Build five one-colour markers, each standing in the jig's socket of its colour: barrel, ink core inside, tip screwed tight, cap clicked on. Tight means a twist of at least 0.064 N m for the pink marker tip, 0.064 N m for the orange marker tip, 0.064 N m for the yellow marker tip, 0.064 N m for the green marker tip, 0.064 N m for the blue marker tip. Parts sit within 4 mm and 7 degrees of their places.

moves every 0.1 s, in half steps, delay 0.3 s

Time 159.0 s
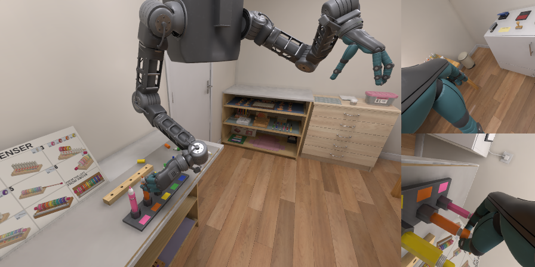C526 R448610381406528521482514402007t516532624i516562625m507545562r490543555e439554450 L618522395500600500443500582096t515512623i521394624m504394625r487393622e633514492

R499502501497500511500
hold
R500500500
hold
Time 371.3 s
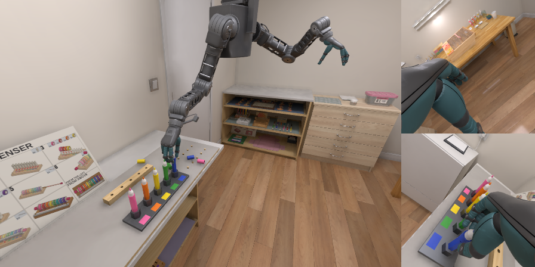C526 R467610422499600501478500402031t515524625i524569625m506570625r490540566e490549532 L688522532499600500419500558096t515512623i521394624m504394625r487393622e669514628

R496498497499396498500e441458428
R498498496499392498500
R499496494499390498500
R496496497499396498500
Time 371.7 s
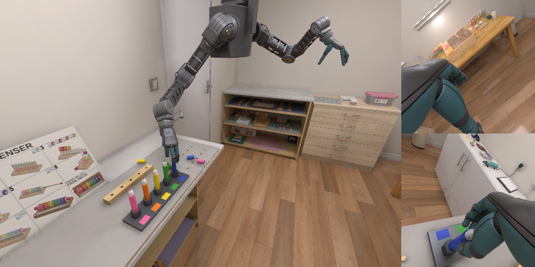C526 R467610423499600500546501411031t515524625i524569625m506570625r490540566e471537524 L688522532499600500419500558096t515512623i521394624m504394625r487393622e669514628

R496496497500406500500
R499498498500418500500
R499498498500436500500
R500498500500464500500
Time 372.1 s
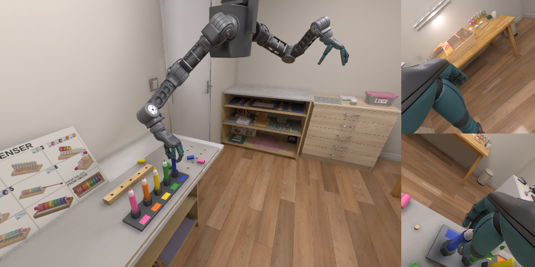C526 R467610422500600500594500466031t515524625i524569625m506570625r490540566e467531504 L688522531500600500419500558096t515512623i521394624m504394625r487393622e669514628

hold
hold
hold
R500500500500504500500t500506500i500495500m500495500
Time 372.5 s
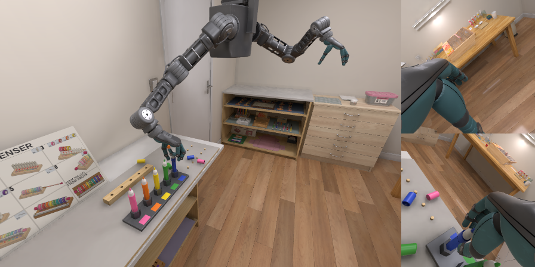C526 R467610422500600500600500504031t515524625i524569625m506570625r490540566e468528494 L688522531500600500419500558096t515512623i521394624m504394625r487393622e669514628

R500502500500506500500
R498502501500506500500t500506500i500495500m500495500
R500500500500506500500t500505500i500495500m500494500
R500500500500506500500t500505500i500495500m500495500
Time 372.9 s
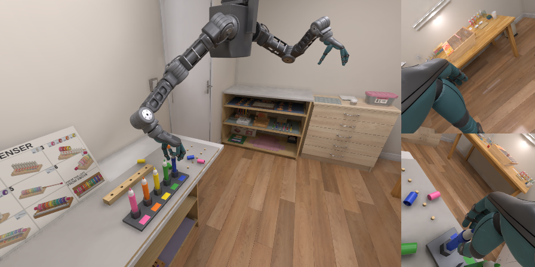C526 R467610422500600500600500502026t515526625i524567625m506568626r490540566e468528495 L688522531500600500419500558096t515512623i521394624m504394625r487393622e669514628

R500500500500508500500t500505500i500495500m500494500
R500500500500524500500t501504499i499498499m500498499
R500500500500544500500t501510497i499497499m500497498r500500499
R501502502500574500500t502515495i499495498m500495497r500500497
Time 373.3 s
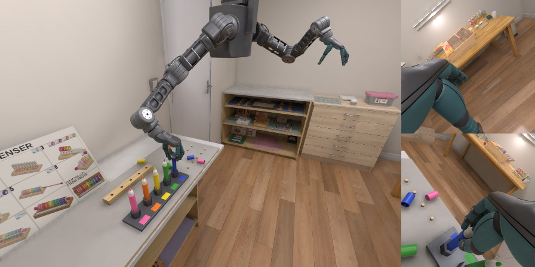C526 R467610422500600500600500498016t515531625i524562626m506562626r490540566e468529496 L688522532500600500419500558096t515512623i521394624m504394625r487393622e669514628

R502502499500600500500t502516495i499493498m500493497
R500500500502614499500t502516495i499492497m499492497r500500497
R500500500502614499500r500500497
R499500498500606500500
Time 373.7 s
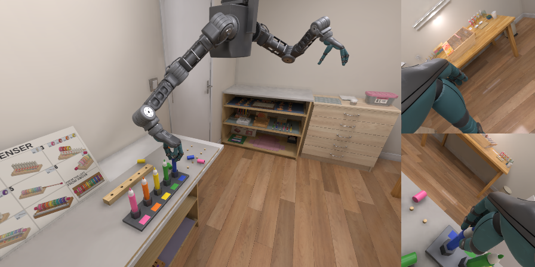C526 R467610422499600500592501460014t515533625i524562626m507562625r490540564e468533511 L688522531500600500419500558096t515512623i521394624m504394625r487393622e669514628

R502500499498598501500i498492498r500500497
R501500497497596499500e569546551
R501500497499596498500r500501497
R501500497500598500500
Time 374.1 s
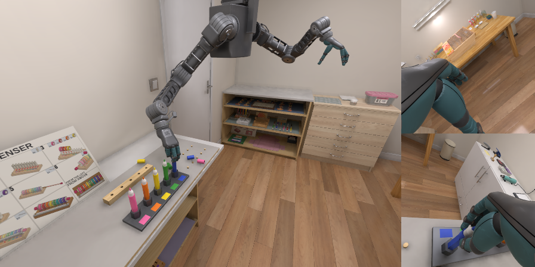C526 R467610422499600501538501407013t515533624i524561625m506560625r490540560e473538529 L688522532500600500419500558096t515512623i521394624m504394625r487393622e669514628

R502500499501600502500
R503500501502602499500r500501499e632554470
R501502502502604499500e591534459
R497500499503606501500e576522441
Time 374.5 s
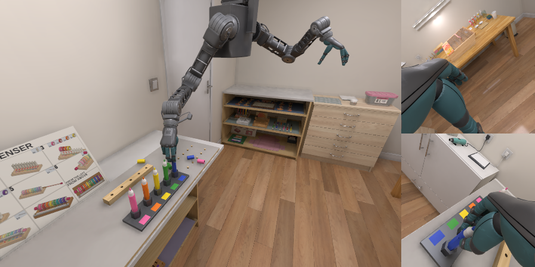C526 R467610422500600500471500404013t515533625i524561626m506560625r490541557e496551532 L688522532500600500419500558096t515512623i521394624m504394625r487393622e669514628

R497500499503610501500r500501499
R502500499503614501500e589510398
R502500499504618500500
R500500500504620500500
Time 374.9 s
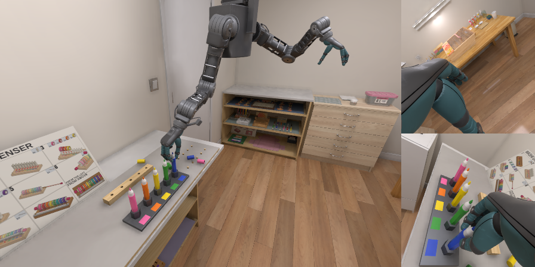C526 R467610422501600499414500448013t515533625i524561626m506560625r490542557e515557521 L688522532500600500419500558096t515512623i521394624m504394625r487393622e669514628

R502500499504620498500
R501500502504618498500
R503500501504618498500
R504500500504618498500
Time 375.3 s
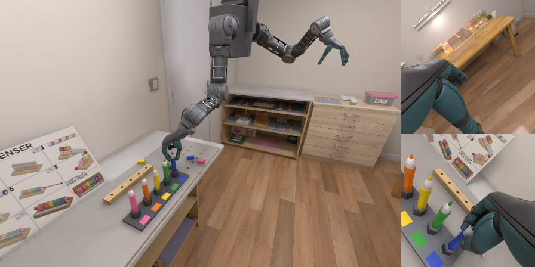C526 R467610422500600499404501528013t515533625i524561626m506560625r490543556e527554497 L688522531500600500419500558096t515512623i521394624m504394625r487393622e669514628

R504500500504618498500
R503500501502618499500
R503500501502618499500
R503500501502618499500
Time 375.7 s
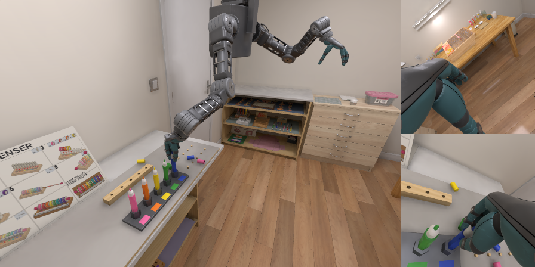C526 R467610422500600499456501590013t515533625i524561626m506560625r490543556e525542473 L688522531500600500419500558096t515512623i521394624m504394625r487393622e669514628

R502498499502592499500
R502500499502548499500
hold
hold
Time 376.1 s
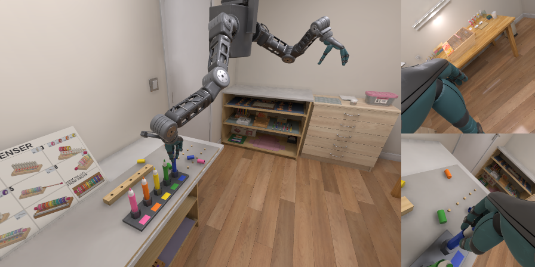C526 R467610423500600500536500593013t515533625i524561626m506560625r490543556e512531462 L688522531500600500419500559096t515512623i521394624m504394625r487393622e669514628

hold
hold
Rt501515495i498491497m501494498
R500500500500498500500t501510497i499494498m500496499
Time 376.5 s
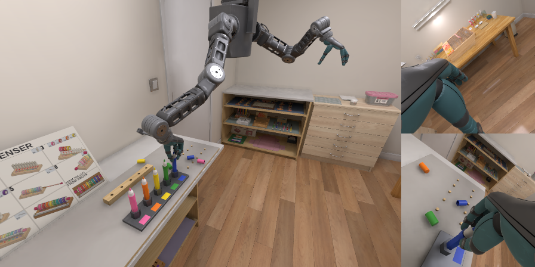C526 R468610422500600500547500588013t515533625i524561626m506560625r490543556e511530461 L688522532500600500419500558096t515512623i521394624m504394625r487393622e669514628

R500500500500490500500t500502500i500499500m500499500e512498497
R500500500500478500500t500499500i500502500m499501500e518498496
R500500500497462499500t500497500i500504500m500503500
R498500501498448501500t500494499i500507499m500507499r500500501
R499500503500430500500t500492499i500508499m500509499r500499505
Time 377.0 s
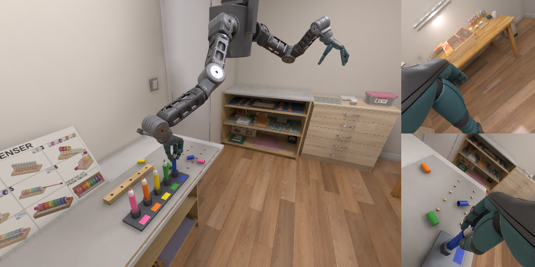C526 R468610423500600500543500590015t515531625i524562626m506561626r490543556e513530461 L688522532500600500419500558096t515512623i521394624m504394625r487393622e669515628

R500500500500416500500t500494500i500505500m500506500r500497506
R500502500498404501500t500498500i500501500m501502500r500498507
R500502500498396501500r500499505
R500500500499390503500r500500504e553560588
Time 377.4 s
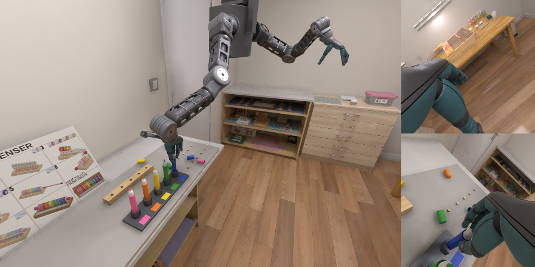C526 R467610423501600500503500600029t515525624i524570625m506569625r490542559e521536466 L688522531500600500419500558096t515512623i521394624m504394625r487393622e669514628

R497500499499388503500
R499500498498388501500e512556614
R497502499500390500500
R498500501500390500500
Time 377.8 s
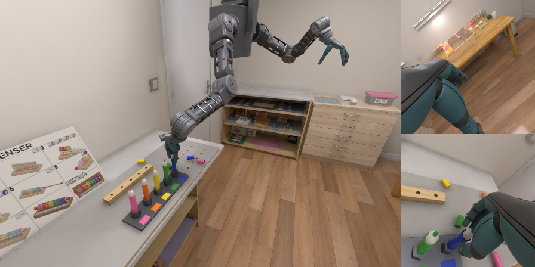C526 R467610422500600500434500575031t515524624i524570625m507570625r490540565e532548483 L688522531500600500419500558096t515512623i521394624m504394625r487393622e669514628

R500500500498392501500
R500500500498398501500e453518605
R496500497498404501500e413508601
R496498497497408499500e380494597
